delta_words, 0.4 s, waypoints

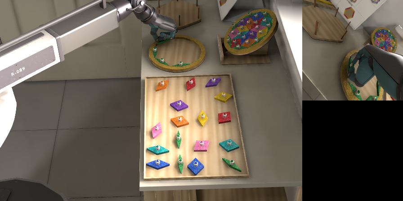R 2 1132 1538, 0 100 0, 96 0 28, 0, tips 17 36 104, 19 58 104, 7 33 77, -8 30 70, -17 31 62. Camera 1154, -3 68 73, 100 4 0

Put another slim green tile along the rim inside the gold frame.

R left 1 down 9 away 2 tipaway 0t500500499i500497498m500500501r500500499l501500501
